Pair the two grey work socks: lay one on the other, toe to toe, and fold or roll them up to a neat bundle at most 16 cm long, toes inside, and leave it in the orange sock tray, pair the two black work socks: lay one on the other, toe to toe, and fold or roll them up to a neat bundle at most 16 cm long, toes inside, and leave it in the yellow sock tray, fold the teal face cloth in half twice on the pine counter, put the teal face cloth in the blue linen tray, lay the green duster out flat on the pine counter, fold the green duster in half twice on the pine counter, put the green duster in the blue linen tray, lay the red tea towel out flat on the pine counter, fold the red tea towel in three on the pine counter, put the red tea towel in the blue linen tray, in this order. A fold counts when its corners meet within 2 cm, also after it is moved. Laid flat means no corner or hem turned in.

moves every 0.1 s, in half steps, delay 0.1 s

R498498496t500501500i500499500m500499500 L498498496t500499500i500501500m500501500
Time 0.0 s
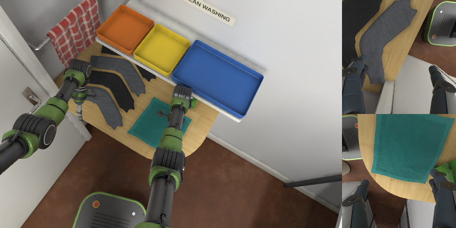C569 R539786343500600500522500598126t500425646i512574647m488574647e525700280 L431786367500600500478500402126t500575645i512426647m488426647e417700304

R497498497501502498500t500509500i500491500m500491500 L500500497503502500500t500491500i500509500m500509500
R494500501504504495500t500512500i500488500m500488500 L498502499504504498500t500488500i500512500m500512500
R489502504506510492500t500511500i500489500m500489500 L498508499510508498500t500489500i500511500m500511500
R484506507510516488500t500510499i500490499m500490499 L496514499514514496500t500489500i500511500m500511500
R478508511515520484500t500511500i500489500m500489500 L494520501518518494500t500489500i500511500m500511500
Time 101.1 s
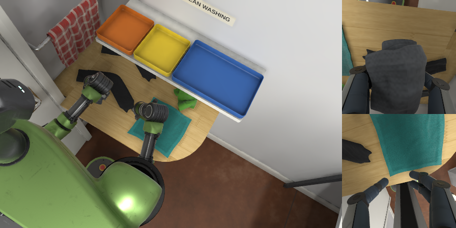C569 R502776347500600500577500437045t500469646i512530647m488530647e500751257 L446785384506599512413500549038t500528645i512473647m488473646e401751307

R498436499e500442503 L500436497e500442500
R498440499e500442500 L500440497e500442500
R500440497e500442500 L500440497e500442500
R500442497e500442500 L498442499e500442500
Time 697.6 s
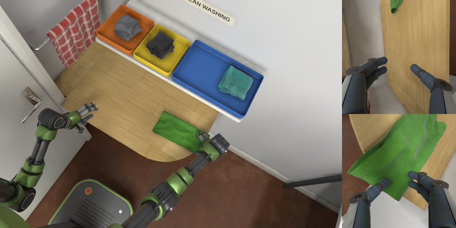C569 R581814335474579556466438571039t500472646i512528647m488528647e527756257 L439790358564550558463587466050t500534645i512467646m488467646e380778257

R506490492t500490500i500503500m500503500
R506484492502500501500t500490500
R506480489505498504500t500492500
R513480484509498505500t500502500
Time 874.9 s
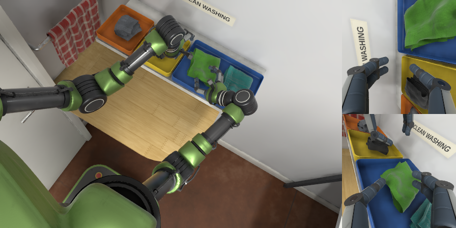C569 R565717379474537589576451542056t500462646i512536647m488536647e532706277 L542707407550561562462580452045t500532646i512470646m488470647e455692334

L469498446507512495500
L469500446507512495500
L471500450505510497500
L476500460504508495500
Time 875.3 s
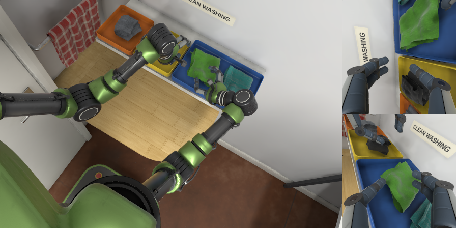C569 R565717379474537589576451542056t500462646i512536647m488536647e532706277 L539707400554558561462582457045t500532646i512470646m488470647e451697330

L481498469
L487498481
hold
hold
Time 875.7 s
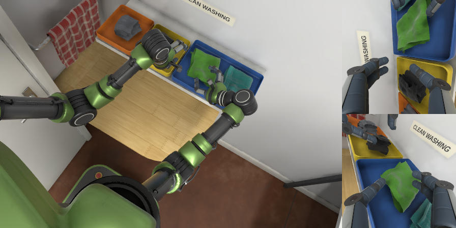C569 R565717379474537589576451542056t500462646i512536647m488536647e532706277 L536707395557556560462583459045t500532646i512470646m488470647e447701327

hold
hold
R495498509497498497500
R495498516497498495500
R494498526496498492500
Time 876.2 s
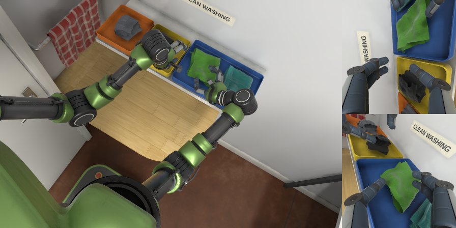C569 R565717379474537589576451543056t500462646i512536647m488536647e532706277 L536707395557556560462583459045t500532646i512470646m488470647e447701327

R493498528495498491500
R494500529495498491500
R494500526495496491500
R493502525495496491500
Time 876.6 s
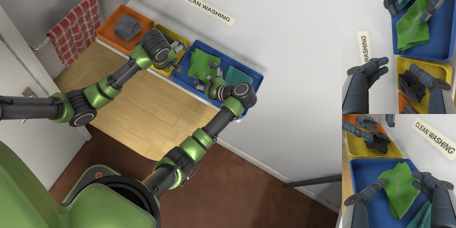C569 R564718384474541587572448546056t500462646i512536647m488536647e533703281 L536707395557556560462583459045t500532646i512470646m488470647e447701327

R493502525495496491500
R491504524493496489500
R491506524492496488500
R491508524489498488500
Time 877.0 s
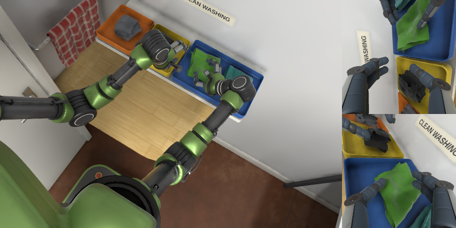C569 R564719388475545586569446549056t500462646i512536647m488536647e533701284 L536707395557556560462583459045t500532646i512470646m488470647e447701327

R491510524489498488500
R491514524487498487500
R492514522487496487500
R493516518487496487500
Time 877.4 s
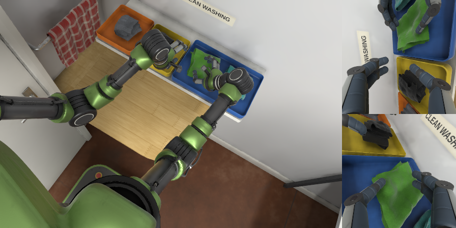C569 R563721391476552582565445553056t500462646i512536647m488536647e534699288 L536707395557556560462583459045t500532646i512470646m488470647e447701327

R491518514489496488500
R493520512488496490500
R494522508488496490500
R495522506488496490500
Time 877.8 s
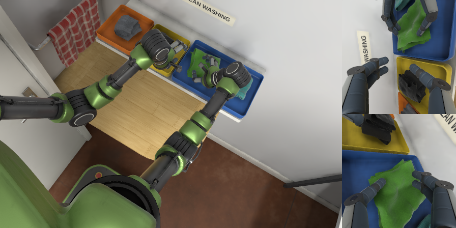C569 R562725394478559578559445559056t500462646i512536647m488536647e534696292 L536707395557556560462583459045t500532646i512470646m488470647e447701327

R493522505489496491500
R495516503492498494500
hold
R496506502
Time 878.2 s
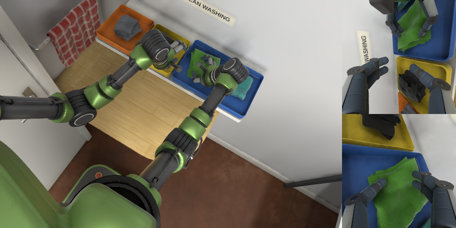C569 R562727395479563575556446562055t500464646i512536647m488536647e533695294 L536707395557556560462583459045t500532646i512470646m488470647e447701327

R495504506
R495504509t500498500
R494504511t500497500
R494504511
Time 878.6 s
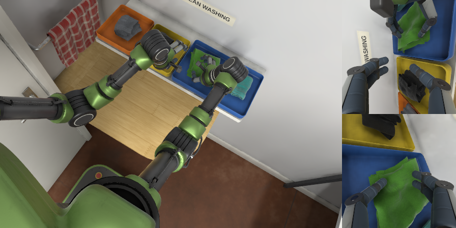C569 R562728395479564574556446563054t500465645i512536647m488536647e533694295 L536707395557556560462583459045t500532646i512470646m488470647e447701327

R492502509t500496500
hold
R493502505t500495501
R493498502
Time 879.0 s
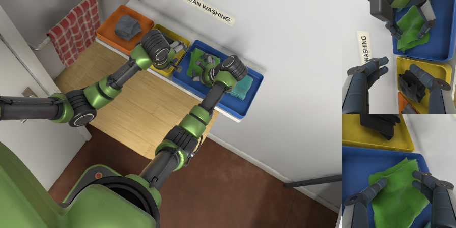C569 R561728397479564574556446563054t500465645i512536647m488536647e533693296 L536707395557556560462583459045t500532646i512470646m488470647e447701327

R494494501t500495501
R494488501500500500500
R496480499
R495472496
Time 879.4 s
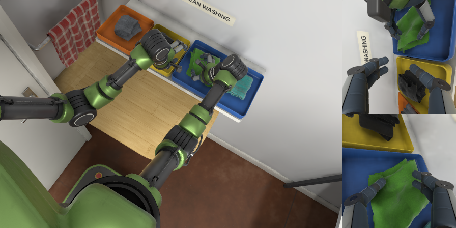C569 R561726397479564574556446563058t500461646i512536647m488536647e533693296 L536707395557556560462583459045t500532646i512470646m488470647e447701327

R498464490t500499500
R502460481507502503500t500502500
R508460471515506507500t500503500
R516464459523508513500
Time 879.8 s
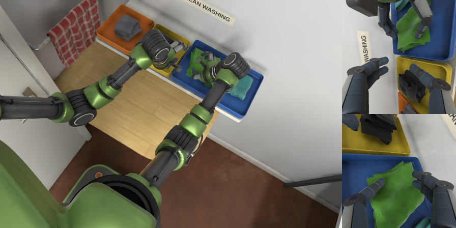C569 R561722396479563575557446562058t500461646i512536647m488536647e534693296 L536707395557556560462583459045t500532646i512470646m488470647e447701327

R520466450526508516500
R522472448523506516500
R519478454518504512500
R512484469
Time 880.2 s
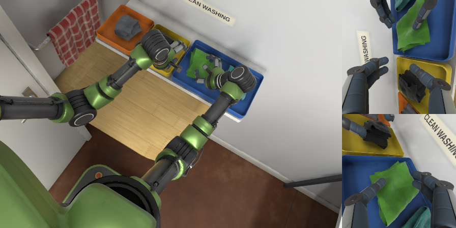C569 R565716389478551583564443552056t500463646i512536647m488536647e534698288 L536707395557556560462583459045t500532646i512470646m488470647e447701327

hold
hold
hold
hold
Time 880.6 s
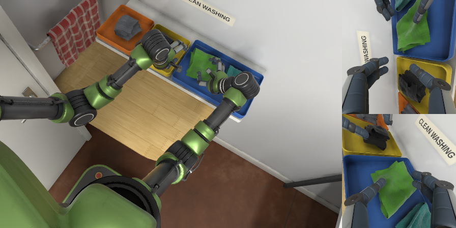C569 R566715386477548585565443550056t500463646i512536647m488536647e534700285 L536707395557556560462583459045t500532646i512470646m488470647e447701327

hold
R518494494499504494500
R540488489497506487500
R558484485495508483500
R562484484494508479500
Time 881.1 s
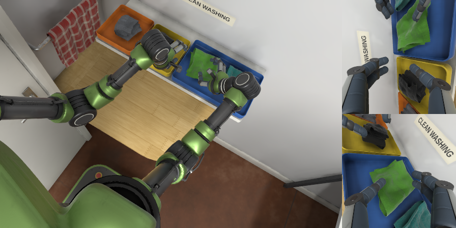C569 R569715386479549585565442549056t500463646i512536647m488536647e535700285 L536707395557556560462583459045t500532646i512470646m488470647e447701327

R565488483494510479500
R564490485494510479500
R563492486491508480500
R561494488489508478500
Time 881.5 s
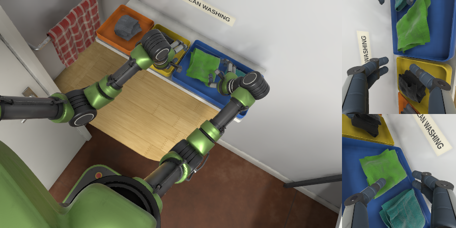C569 R580713383489553584561437548056t500463646i512536647m488536647e538698285 L536707395557556560462583459045t500532646i512470646m488470647e447701327

R561502488484506479500
R560512490481506479500
R559522491478504480500
R555528493478504480500
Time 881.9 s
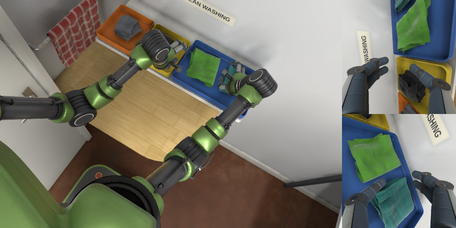C569 R591714381499561579555434552056t500463646i512536647m488536647e543693288 L536707395557556560462583459045t500532646i512470646m488470647e447701327

R538522495
R521512496489502491500
R505504497495502496500
hold
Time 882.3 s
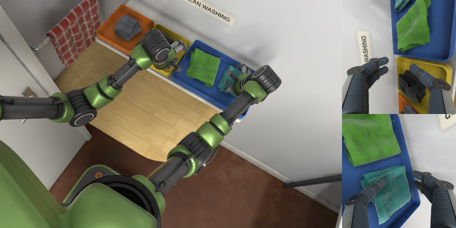C569 R598718381504567574550435557056t500463646i512536647m488536647e544690290 L536707395557556560462583459045t500532646i512470646m488470647e447701327

hold
R496498499
hold
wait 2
R496498502
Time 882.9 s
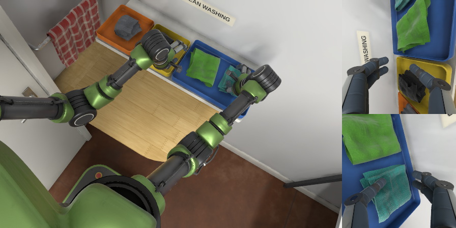C569 R598718381505568573551435557056t500463646i512536647m488536647e544690290 L536707395557556560462583459045t500532646i512470646m488470647e447701327

hold
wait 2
R498506499
R500516497
R501524496
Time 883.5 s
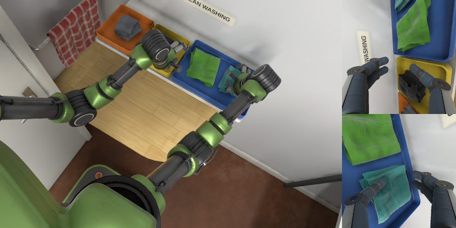C569 R598719381505568574550435557056t500463646i512536647m488536647e544690290 L536707395557556560462583459045t500532646i512470646m488470647e447701327

R501528496
R500526497
R498524499
R496516499
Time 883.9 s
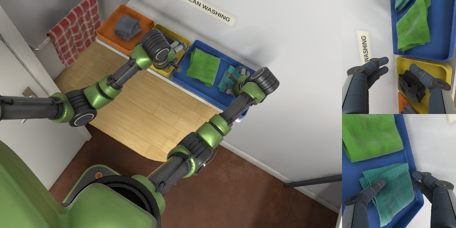C569 R599723381505568574551435557056t500463646i512536647m488536647e544691290 L536707395557556560462583459045t500532646i512470646m488470647e447701327

hold
R494504498t500499500
R493502497t500498500
R491502495
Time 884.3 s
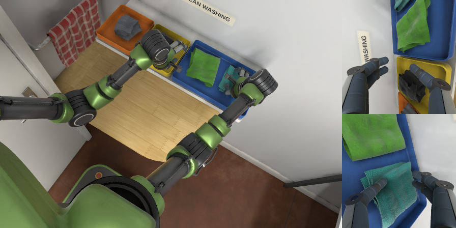C569 R598724380505568573551435557054t500465645i512536647m488536647e544691289 L536707395557556560462583459045t500532646i512470646m488470647e447701327

R489502494t500496500
R488500493
R489500491t500494500
R489500491t500493501
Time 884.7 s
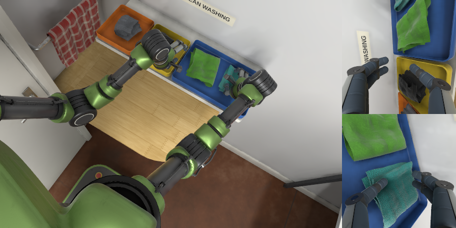C569 R598725380505568574551435557052t500467645i512536647m488536647e543692289 L536707395557556560462583459045t500532646i512470646m488470647e447701327

Rt500493501
R493496497t500492501
R494490498
R494482498t500492501
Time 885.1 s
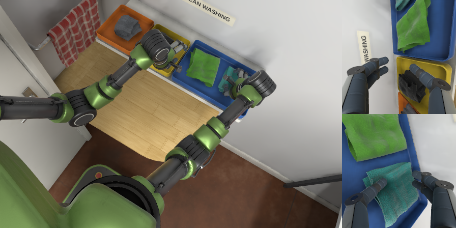C569 R597724379505567574550435556054t500465645i512536647m488536647e543693288 L536707395557556560462583459045t500532646i512470646m488470647e447701327

R494476498
R494468495504500501500t500494500
R494460492510502500500
R492460481515504504500t500498500
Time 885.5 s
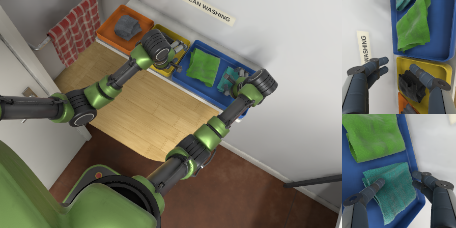C569 R597721379505567574551434556060t500458646i512536647m488536647e543693288 L536707395557556560462583459045t500532646i512470646m488470647e447701327

R493462471519506505500t500504500
R492466462522508508500t500505500
R493472455524508509500
R492478452524508512500t500503500
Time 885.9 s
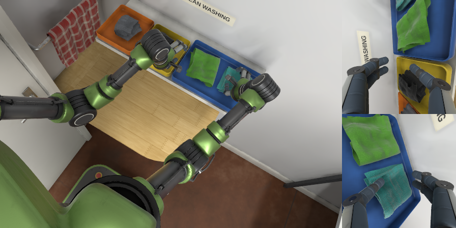C569 R596716376505561579554431549058t500460646i512536647m488536647e542696284 L536707395557556560462583459045t500532646i512470646m488470647e447701327

R493484455524508512500
R495490468
hold
hold
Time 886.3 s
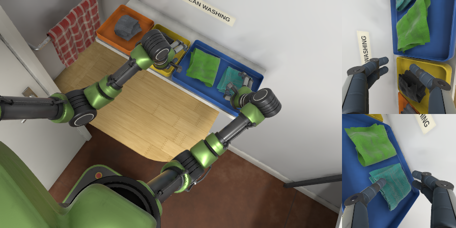C569 R596713369506551586560429538056t500463646i512536647m488536647e539702277 L536707395557556560462583459045t500532646i512470646m488470647e447701327

hold
R496498499
hold
hold
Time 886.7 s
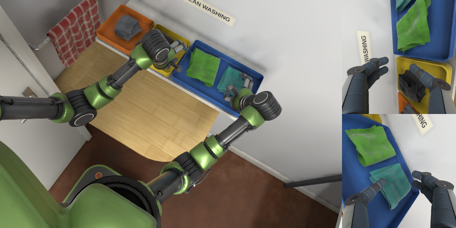C569 R596713369506550586560429537056t500463646i512536647m488536647e539702276 L536707395557556560462583459045t500532646i512470646m488470647e447701327

hold
hold
R495498496
hold
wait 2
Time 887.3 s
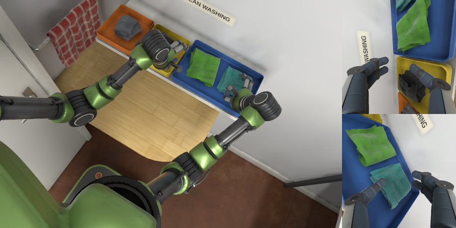C569 R596713368506550586560429537056t500463646i512536647m488536647e539702276 L536707395557556560462583459045t500532646i512470646m488470647e447701327

R494494498503502500500t500505500i500496500m500496500 L493496499506502502500t500495500i500504500m500505500
R493492497506502502500i500495500m500495500 L490494500509502505500i500505500
R488486493509502505500t500505500i500495500m500495500 L484492497518502507500
R483482489509502508500t500505500i500495500m500495500 L478490495525502510500t500496499i500503500m500504499
R477478487514504509500t500504499i500498500m500498500 L469488493533502514500t500499500m500501500
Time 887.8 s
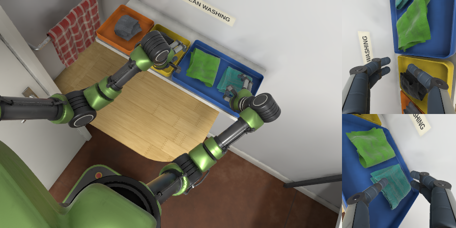C569 R595711368506547588562429534045t500469646i512531647m488531647e538704274 L535706395556553564459584465035t500526645i512474646m488475647e446703325

R471476484515506510500t500509498i500493499m500494499 L464484494536502516500
R465476482517506511500t500501500i500498500m500498500 L457482493539502519500
R461476481518504512500 L454482491540504517500
R455478482518504512500 L449482490542504518500
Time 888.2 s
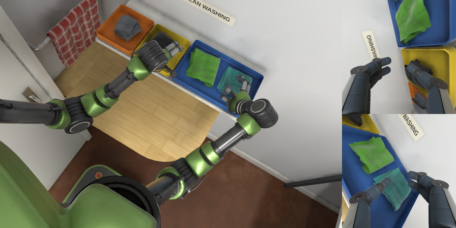C569 R591708365506541591566430527037t500473645i512527647m488527646e536706272 L530704394553546571451585481034t500526646i512475646m488475647e444705321

R453478482518504512500 L448480488542504518500
R450480480518506512500t500499500 L445480486542502518500
R448480478518506512500 L442480486542502518500
R445482479518506512500 L439480486542502518500
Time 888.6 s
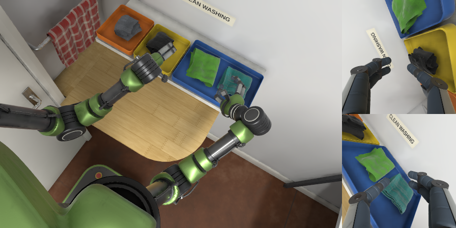C569 R583705362506531595572433517039t500471646i512528647m488528647e529711266 L521700393550533580442581503034t500526646i512475646m488475647e436711314

R445482479518504512500 L437480485542504518500
R442486479520504514500 L435480485536504522500
R438488478520506514500 L433480484533504526500
R434488477521506515500 L429478483528502533500
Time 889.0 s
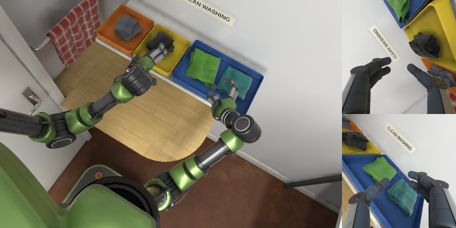C569 R576702360507523597577437510040t500471646i512528647m488528647e523714262 L513697391549523584435573518034t500526646i512475646m488475647e430714310

R428488475524506515500 L425476481525502536500
R422490475526506516500 L420476478524500537500
R418492474526508516500 L416476476524500537500
R412492475525508517500 L412476472524500537500
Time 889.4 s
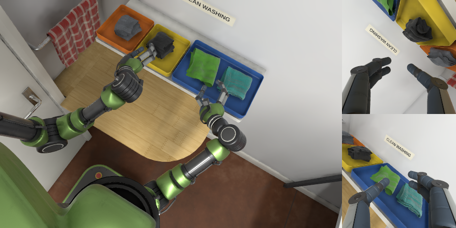C569 R564701356510510599583444498040t500471646i512528647m488528647e509719252 L500694387546520587421554529034t500526646i512475646m488475647e420718305

R408490474525506517500 L407474471524502537500
R401490473525506517500 L403474470524502537500
R399492472526506516500 L399474469524502537500
R393494473524506515500 L396474467523500539500
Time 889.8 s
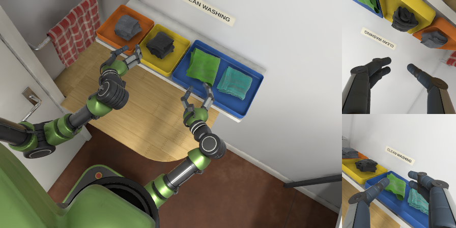C569 R549699352513499599587453488040t500471646i512528647m488528647e495721242 L486690383543518588413533536034t500526646i512475646m488475647e409720300

R392496471524508515500 L395474464523500539500
R396496472521506515500 L400476465522500536500
R403496473520506514500 L408478467520502532500
R422498478517504511500 L423482474518502525500
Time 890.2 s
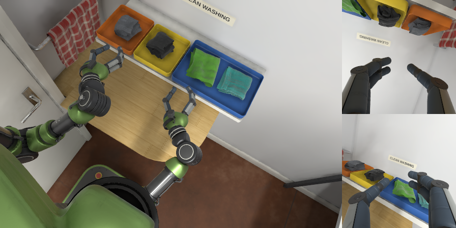C569 R535698348517489598590461480040t500471646i512528647m488528647e485719231 L472686378540516590409513539034t500526646i512475646m488475647e399721296

R440500482514504509500 L441486480513500519500
R465500489509502505500 L463490488508500512500
hold
R494500498
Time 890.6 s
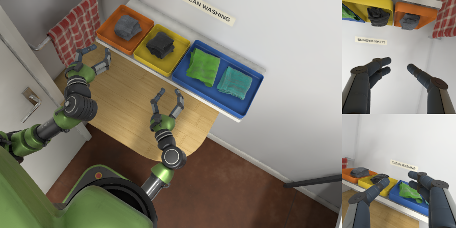C569 R526698346520483597591466475040t500471646i512528647m488528647e479717221 L463684375540514591408501540034t500526646i512475646m488475647e388720292

hold
hold
hold
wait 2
L498500496
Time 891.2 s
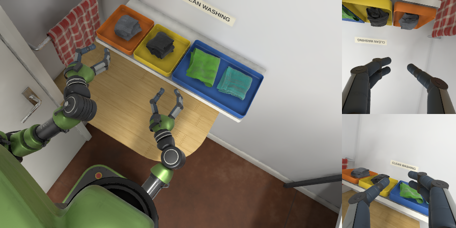C569 R526698346520483597591466475040t500471646i512528647m488528647e479717220 L462684375539514591408500540034t500526646i512475646m488475647e387720291

hold
L501500496
L500500497
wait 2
B500500501
B501500509
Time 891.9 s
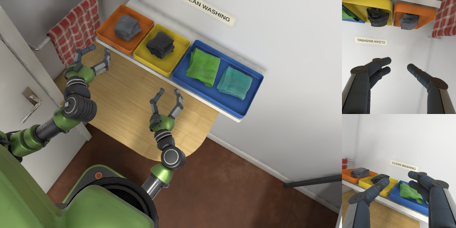C569 R526698346520483597591466475040t500471646i512528647m488528647e479717220 L463684375539514591408500540034t500526646i512475646m488475647e387720291

B502499524
B504499541
B505499555
B506499565
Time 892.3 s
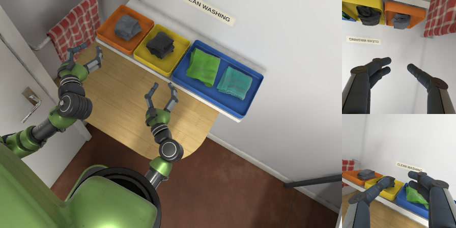C569 R517698355509483598593466485040t500471646i512528647m488528647e483717226 L450684378530514594405500530034t500526646i512475646m488475647e384720287

R499500502 B506499570
B506499569
B506499564
B505499554
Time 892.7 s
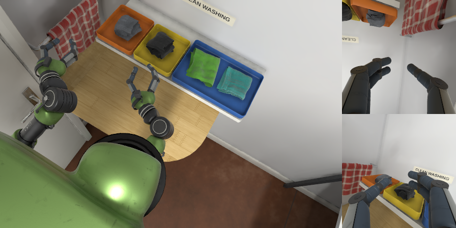C569 R499698370492483598594466502040t500471646i512528647m488528647e487717235 L429684380513514598401500513034t500526646i512475646m488475647e380720280

B504499540
B502500523
hold
hold
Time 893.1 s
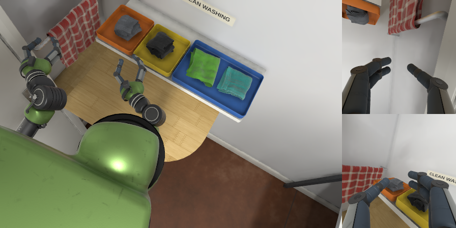C569 R487698377482483597594466511040t500471646i512528647m488528647e490717243 L417684380503514599400500503034t500526646i512475646m488475647e378720274

hold
hold
hold
hold
hold
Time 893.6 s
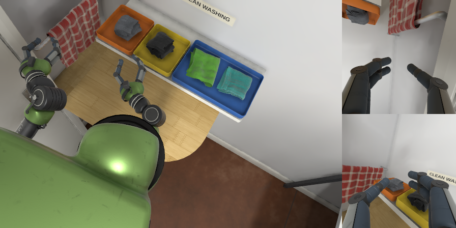C569 R487698376482483597594466511040t500471646i512528647m488528647e490717242 L417684380503514599400500503034t500526646i512475646m488475647e378720274

R500506497e500506500 L500506497e500506500
R500514497e500514500 L500514497e500514500
R500524497e500526500 L500524497e500526500
R500532497e500536500 L500534497e500536500
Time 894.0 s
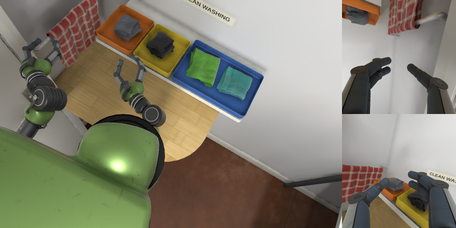C569 R487700376482483597594466511040t500471646i512528647m488528647e490718242 L417686380503514599400500503034t500526646i512475646m488475647e378721274

R498542499e500546500 L498542499e500546500
R498552499e500552500 L498552499e498552499
R498562499e500556500 L498562499e497556497
R500568497e498558499 L500568497e495558496
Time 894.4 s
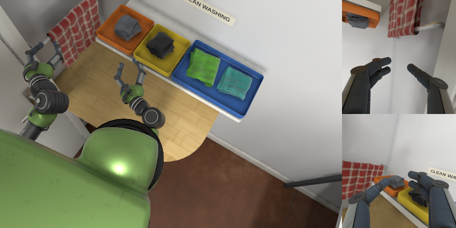C569 R487707376482483597594466511040t500471646i512528647m488528647e490726242 L417693380503514599400500503034t500526646i512475646m488475647e378729274

R500568497e498558499 L500568497e495558496
R500562497e500558500 L500562497e498558499
R500558497e500558500 L500558497e500558500
R500556497e500558500 L500556497e500558500
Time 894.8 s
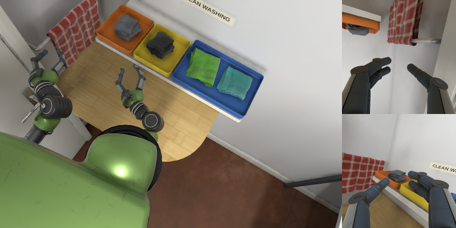C569 R487717376482483597594466511040t500471646i512528647m488528647e490735242 L417703380503514599400500503034t500526646i512475646m488475647e377738273

R498558499e500558500 L500558497e500558500
R500558500e500558500 L498558499e500558500
R500556500e500558500 L498558499e500558500
R501554498e500558500 L498554499e502558501
